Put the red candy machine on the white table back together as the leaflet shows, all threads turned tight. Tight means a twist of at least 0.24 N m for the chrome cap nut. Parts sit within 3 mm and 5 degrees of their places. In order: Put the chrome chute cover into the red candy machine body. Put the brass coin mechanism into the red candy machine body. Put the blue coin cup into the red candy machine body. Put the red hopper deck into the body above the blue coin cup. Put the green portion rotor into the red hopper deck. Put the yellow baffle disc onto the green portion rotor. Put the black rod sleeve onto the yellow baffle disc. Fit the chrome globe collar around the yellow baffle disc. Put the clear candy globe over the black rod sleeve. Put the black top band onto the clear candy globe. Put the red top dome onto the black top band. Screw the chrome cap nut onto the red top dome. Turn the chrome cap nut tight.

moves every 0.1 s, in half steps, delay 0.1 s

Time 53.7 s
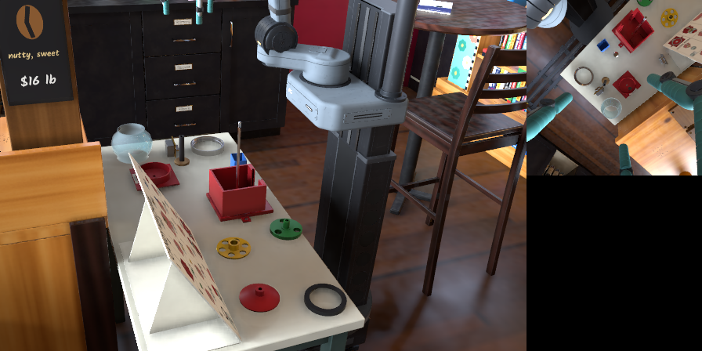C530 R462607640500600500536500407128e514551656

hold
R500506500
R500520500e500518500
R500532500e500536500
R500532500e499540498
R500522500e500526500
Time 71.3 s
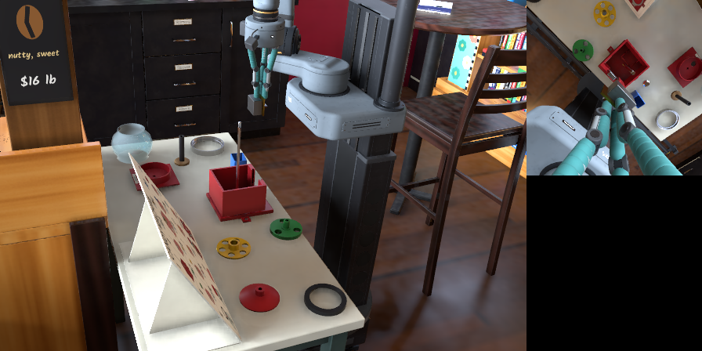C530 R511652606500600500407500464009e522558659

R504616495
R504616499
R503616500498500501500
R500610500
R500588500
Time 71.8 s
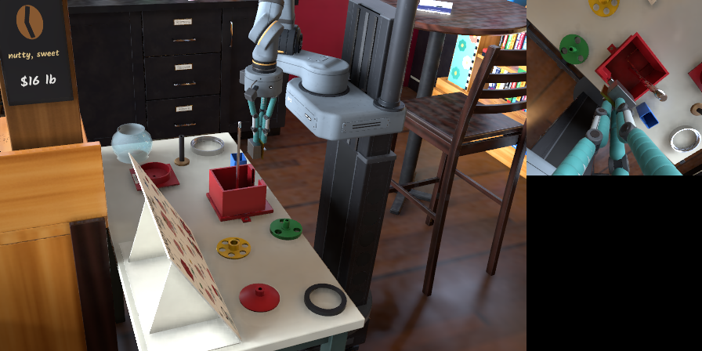C530 R512684605500600500407500464009e519565640

R498562501
R500530503
R501508502
hold
hold
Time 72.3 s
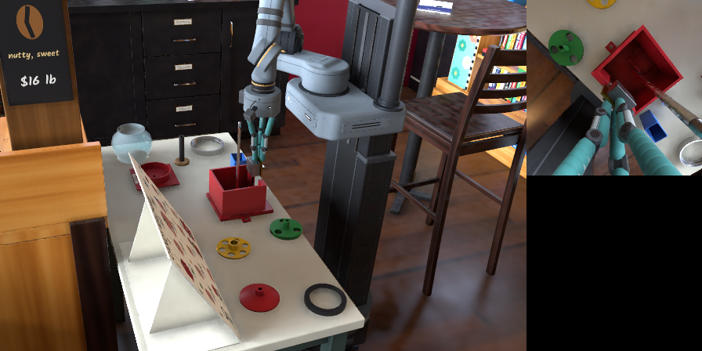C530 R512692605500600499407500464009e518569635

R499504498
R498508501500498503500
R498510501
R500512503
R500516500
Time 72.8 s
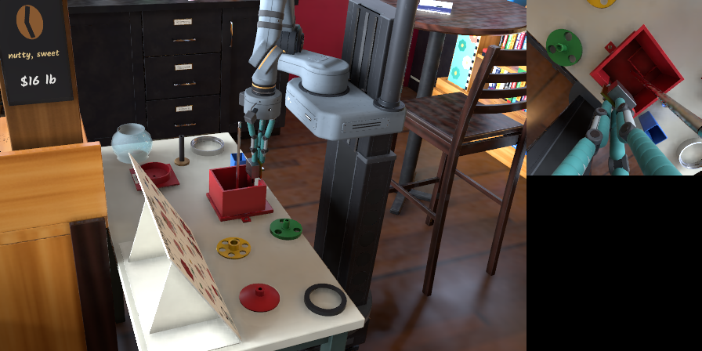C530 R512695605499600499407499463009e518570633

R500526500
R500544500
R500556500
R500546500
R501528502
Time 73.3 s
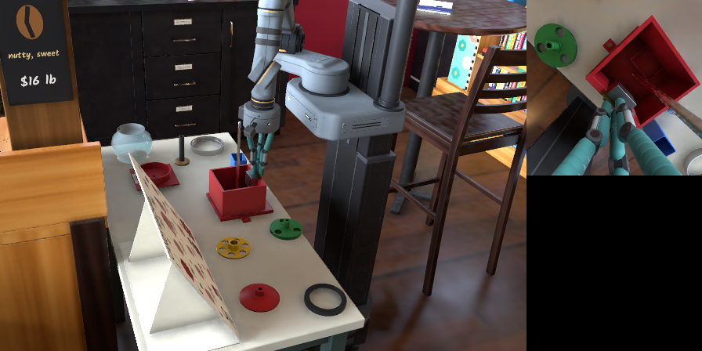C530 R512707605499600499407499463009e517578625

R500510503
R500504503
hold
hold
R501506502500500500510
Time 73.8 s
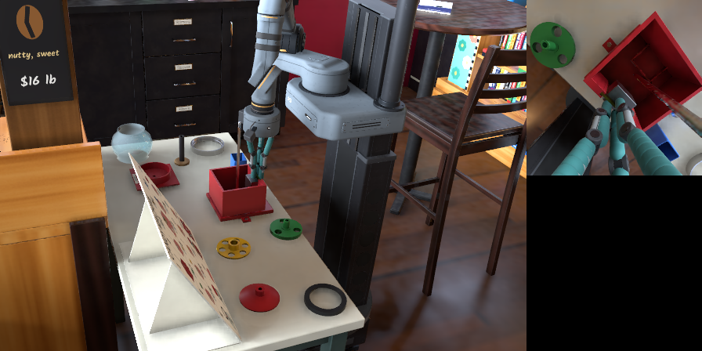C530 R512707605499600499407499463009e517578624

hold
hold
hold
R498506501
hold
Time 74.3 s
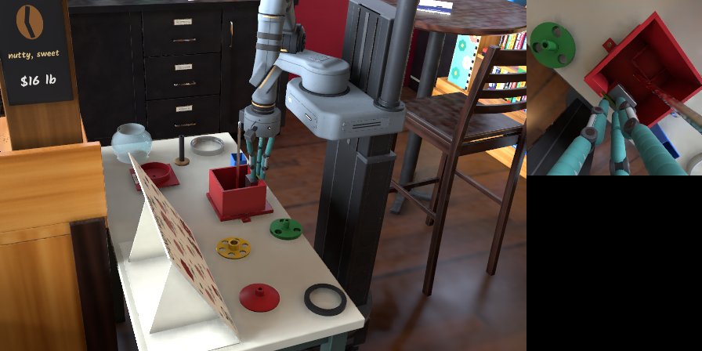C530 R512707605498600498407498463018e517578624

hold
hold
R501484502
R497462502502498499504
R481448512500482497500
R464446525502464496500
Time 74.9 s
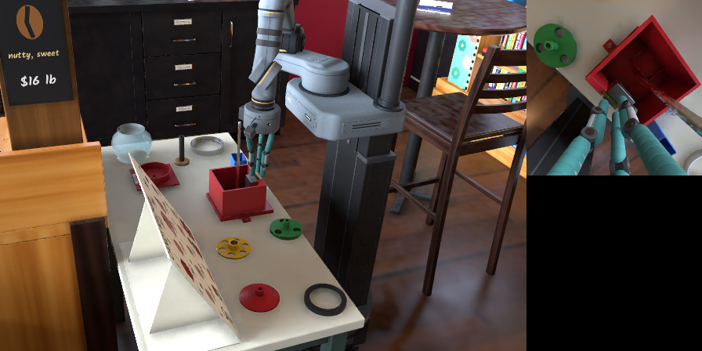C530 R510700606499600498409499458023e516573630

R449462539504448495500
R442480549502438493500
R446496558501434494500
R456504564501430494500
R466508568500430493500
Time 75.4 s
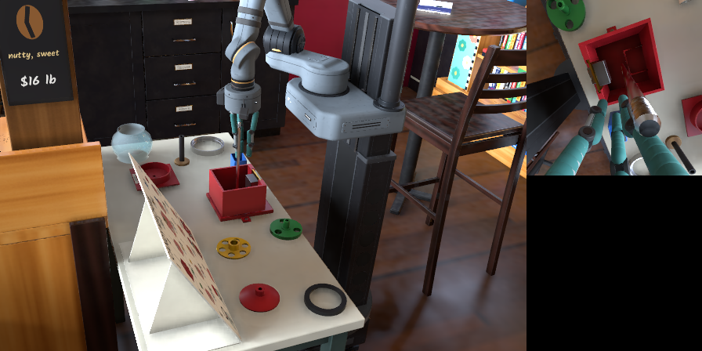C530 R498695618505600500441503420023e507569640

R475512569498430494500e479510539
R483516573498430494500e485516539
R493518576497432492500
R502526579497434492500
R509534578495442494500e488524537
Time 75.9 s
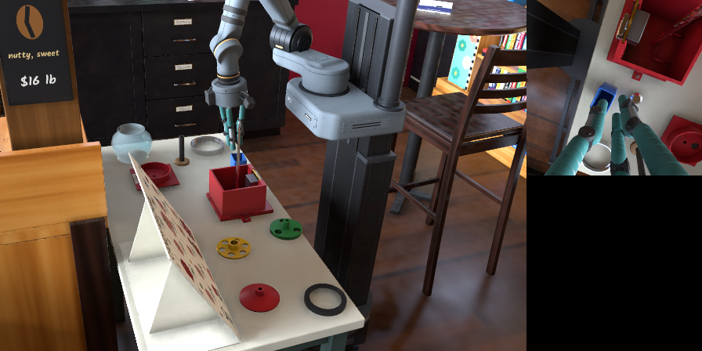C530 R494700640512599503508502400023e501572651

R510538560496462495500e492526529
R512534539499480498500
R505520514
R501508502
hold
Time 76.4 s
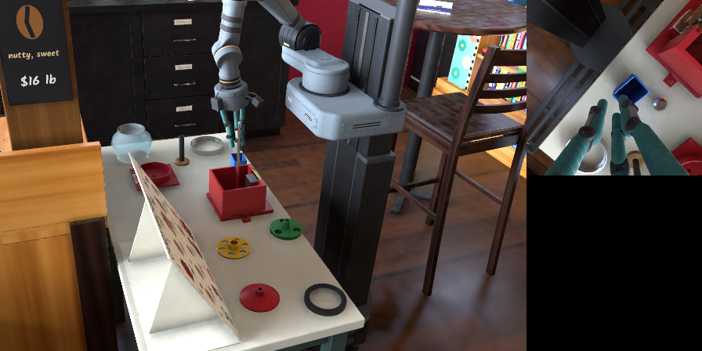C530 R496707649513599503527500404023e498578655

hold
R500508500
R500516497500502500500
R500522497
R502524499
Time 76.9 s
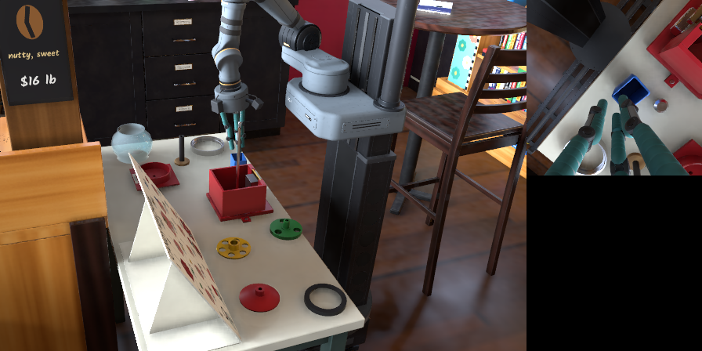C530 R496709649513599503526500403023e497580653

R500526500
R500522500
R500512500
R500504500
hold
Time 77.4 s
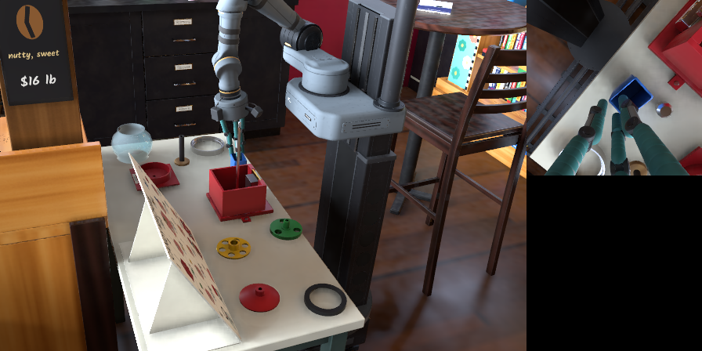C530 R496715648513599503526500403023e495584652

R500500500500500500477
hold
hold
hold
hold
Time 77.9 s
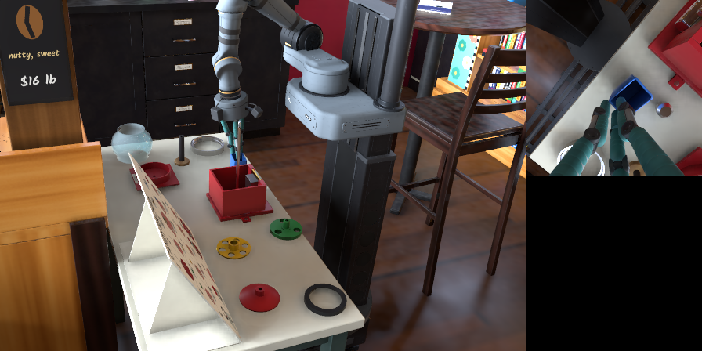C530 R496715648513599503526500403008e495584652

hold
hold
hold
hold
hold
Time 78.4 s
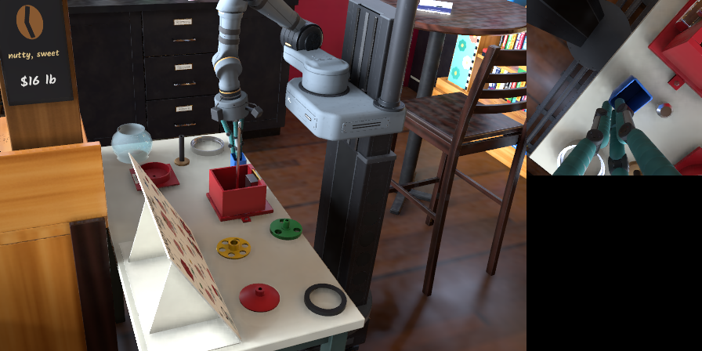C530 R496715648513599503526500403007e495584652

R500476500
R498448497
R485422487500498500500
R472406473500496500500
R458408454502494499500
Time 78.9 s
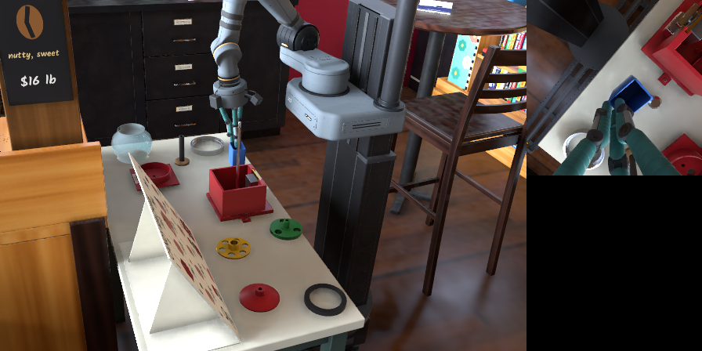C530 R493699646513599503527499404007e501572656

R449420436502492499500
R450438415502492499500
R461454399500494500500
R480468387500494500500
R498482386500492500500
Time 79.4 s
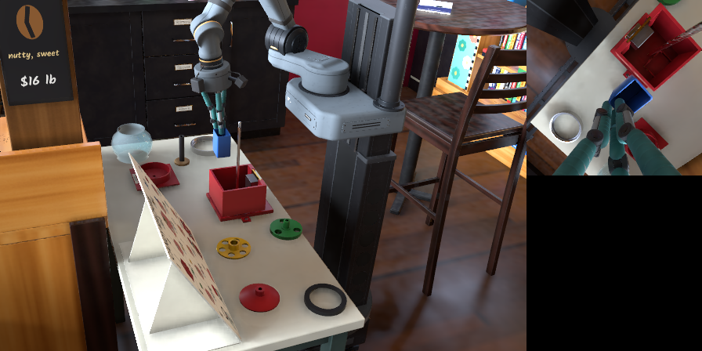C530 R482683623513599505533500406007e501568647

R516500392
R527516409498496501500e502522443
R523530445e501524459
R513534478
R502524493
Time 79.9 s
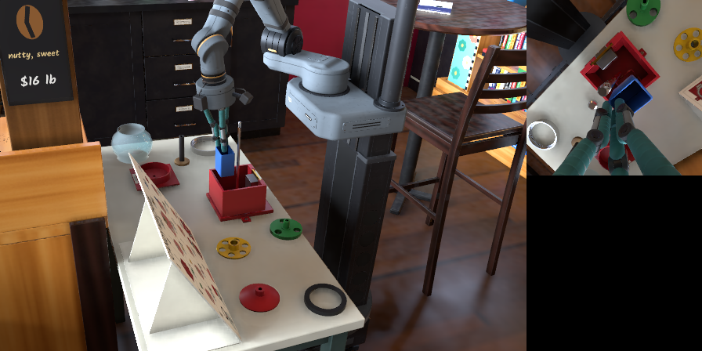C530 R486689603513599505536500407007e500573632

hold
hold
hold
R500504500
R500508500
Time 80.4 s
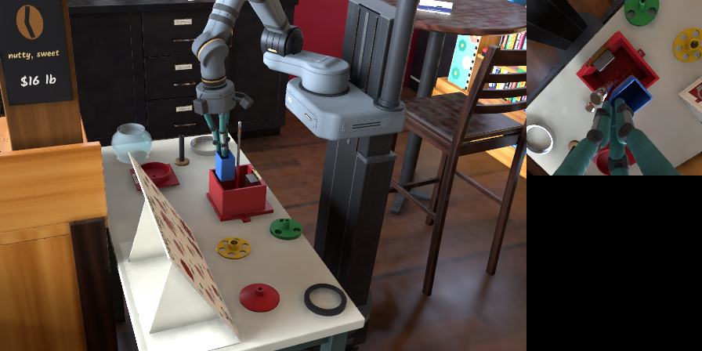C530 R486690603513599505536500407007e499574632

R502512499
R503512500499500498500
R501516502
R498526501
R500546500
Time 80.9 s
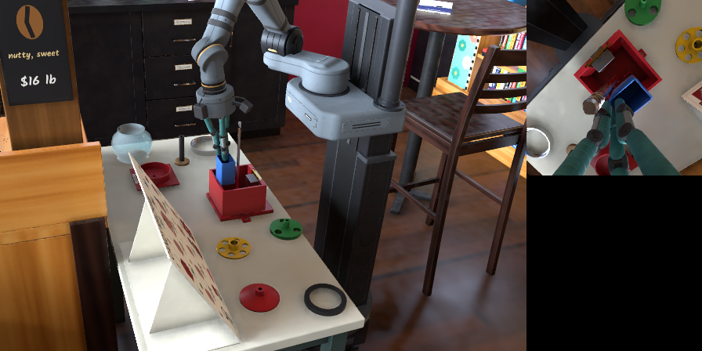C530 R486694603514599504536499407007e498576630

R500564500
R500572500
R500568500
R500548500
R498528501
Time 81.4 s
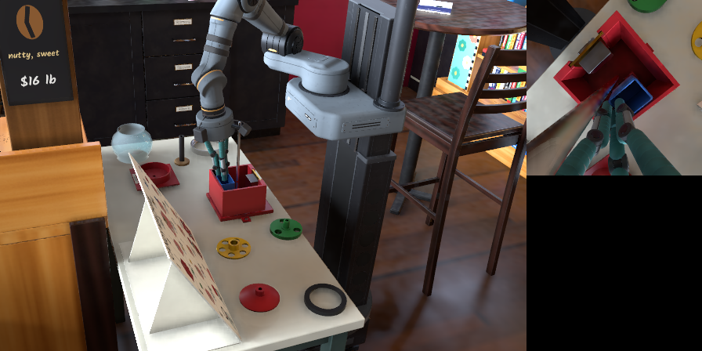C530 R487712603514599505536499407007e493587623

R498512501
hold
hold
R500506500503500500510
R500506500501500502508
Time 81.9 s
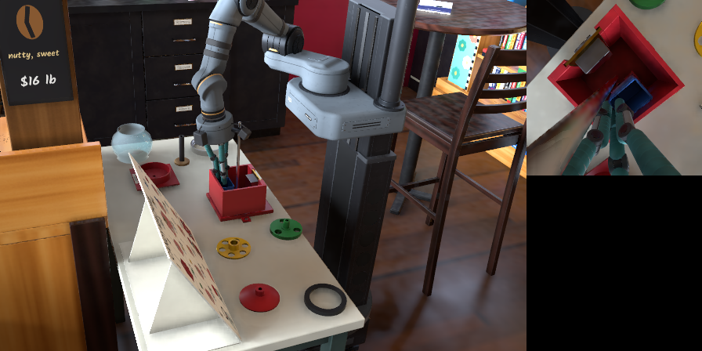C530 R487712603513599505536500407011e492588622

hold
R499500498500498500500
hold
hold
R499480498
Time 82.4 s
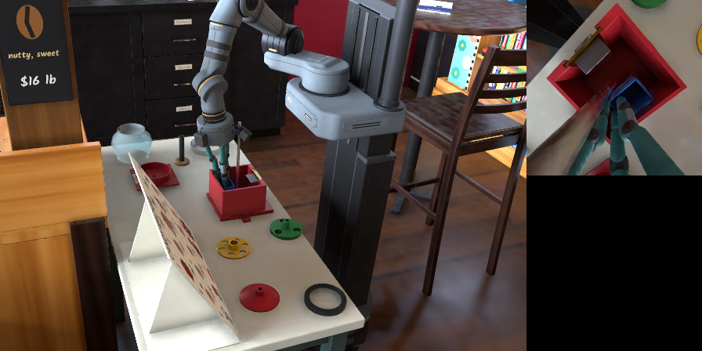C530 R487712603513599505537500407015e493588622

R497458500
R495446504
R489450508502502499508
R465468524500504497500
R442488539500506497500
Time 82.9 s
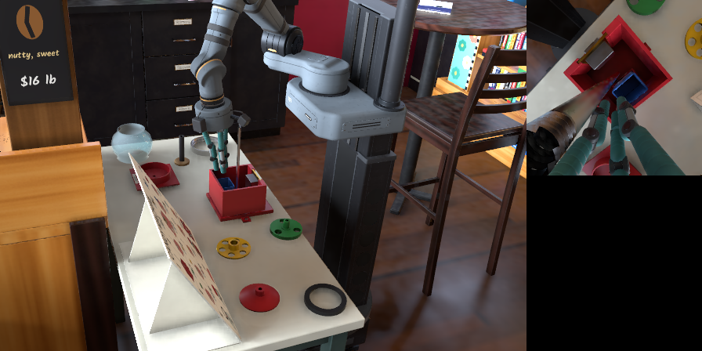C530 R481701607514599504535499406023e493580628

R424504555500508497500
R414512563500512497500
R411514565502514496500
R410516563503514498500e447532543
R412518562502514499500
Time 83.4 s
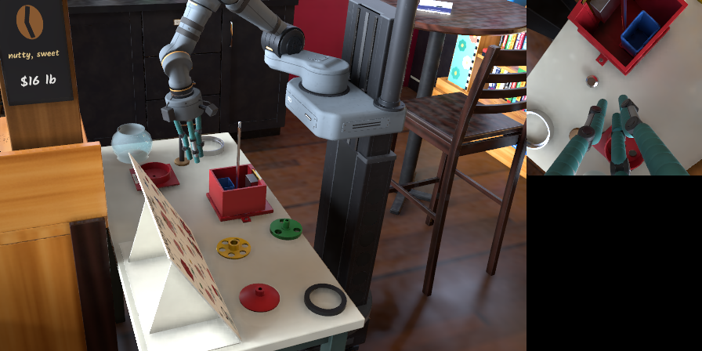C530 R458704624518598503524499403023e479586640

R413518564502514499500
R412520562502512499500
R413524561502512499500
R418528557502510499500
R429532552503508500500
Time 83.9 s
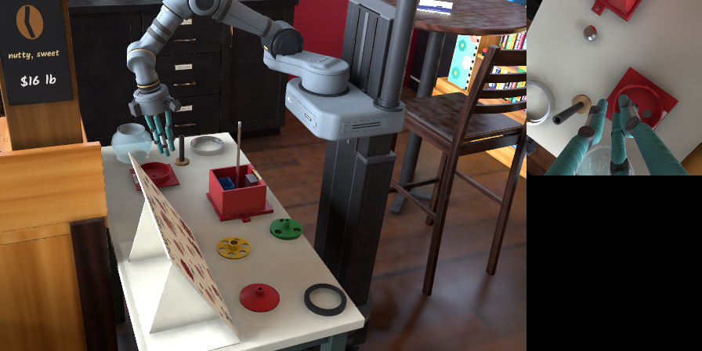C530 R435710641522598502513499401023e463598650

R451536535
R474536515501502502500
R491522504
R497508500
hold
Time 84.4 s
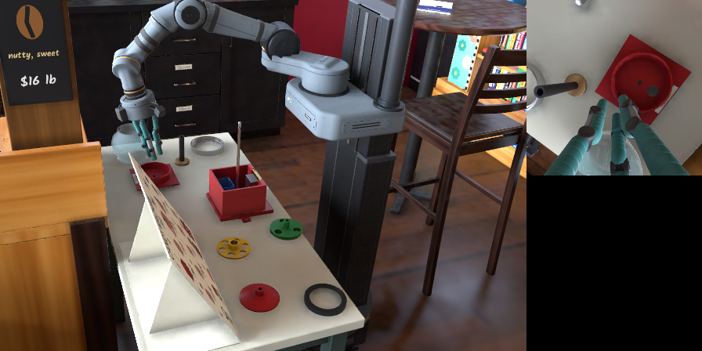C530 R430716644522598502511500401023e457606652

hold
R499508496500500503500
R500516493500498503500
R501524494
R498526497
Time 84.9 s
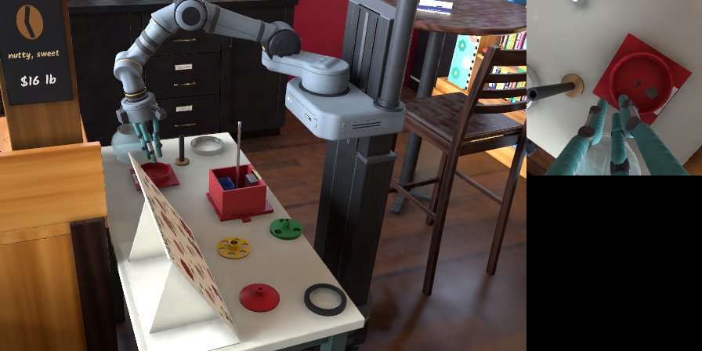C530 R430719643520598502512500401023e457608651

R499528498
R500524500500500503500
R500514500
hold
R500500500500500500500
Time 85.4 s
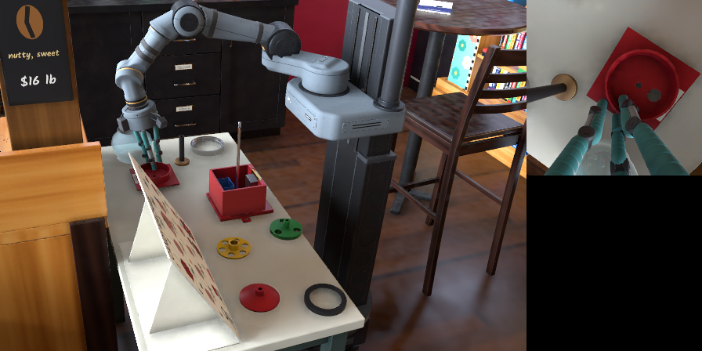C530 R430724643519598502512500401023e456611651

R500500500500500500477
hold
hold
hold
hold
hold
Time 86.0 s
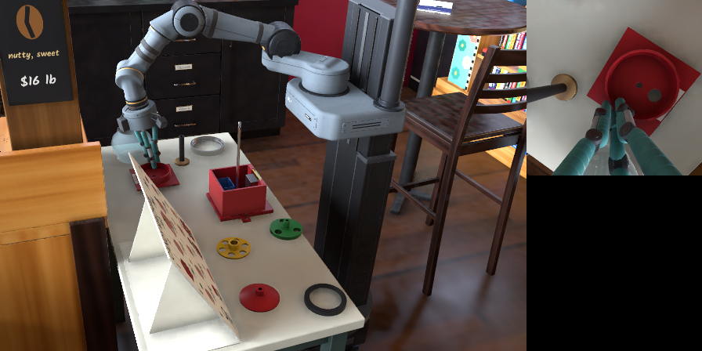C530 R430724643519598502512500401009e456611651

hold
hold
hold
hold
R500478500
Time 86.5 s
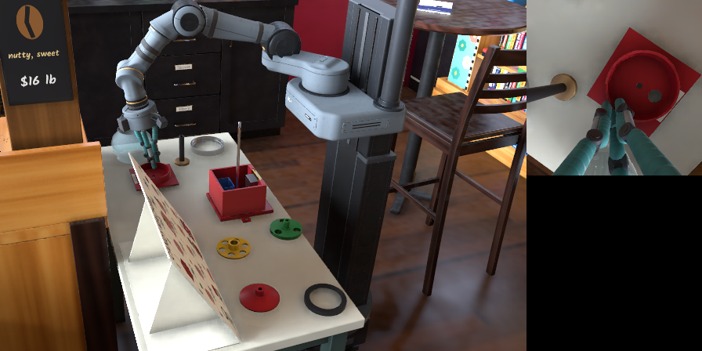C530 R430724643519598502512499401008e456611651

R503452498500494500500
R512424489494476502500
R522406483491458504500e544428504
R532402476491446504500
R540408470488438504500
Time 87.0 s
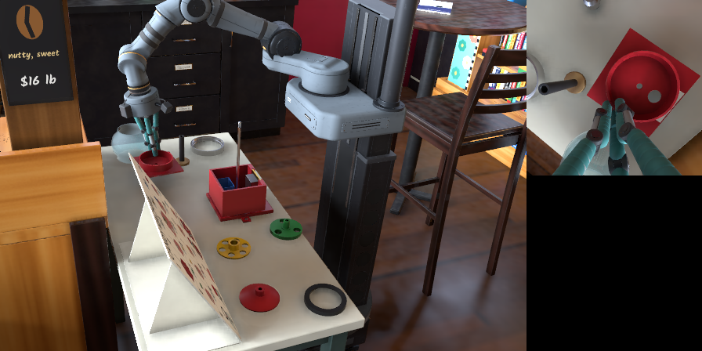C530 R434704640515599502539496408008e466594651

R543418465488434504500
R545426463491432504500
R545432463492430506500
R547436462492430506500
R548440464494430505500
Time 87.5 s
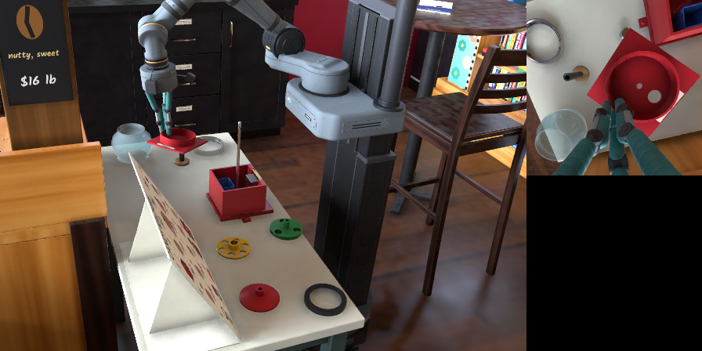C530 R445686631507600501584495446008e483577650

R548442464495430506500
R547444462495428506500
R547446462496428505500
R548448461499428506500
R548448461500428507500
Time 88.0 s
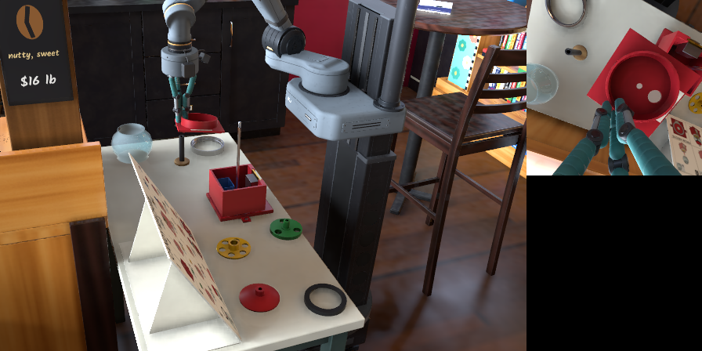C530 R459670620498600500598502517008e500566650

R550448460502428509500
R550450460503430508500
R551452458505430506500
R553452457505430506500
R556452455506432508500
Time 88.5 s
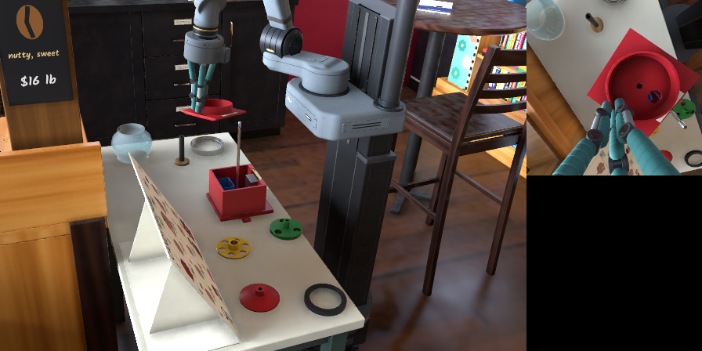C530 R471658610490599499570508571008e513560652

R560452454509432508500
R564452449509432508500
R569456445509434508500
R572468443510442507500
R572486443509450506500
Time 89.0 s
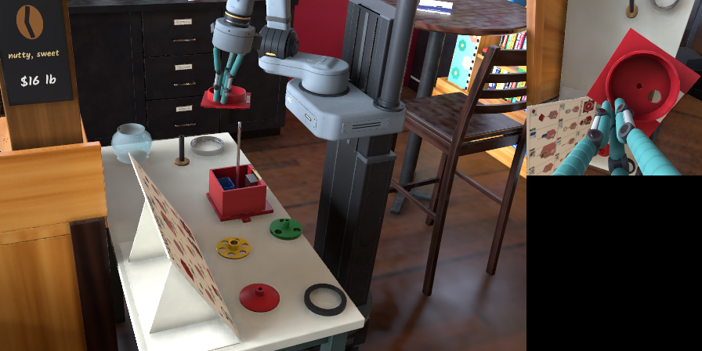C530 R490645594481598498507504600008e518558651

R559520452508462504500
R540548470504476502500
R520558487503490500500
R506550498
R501530502
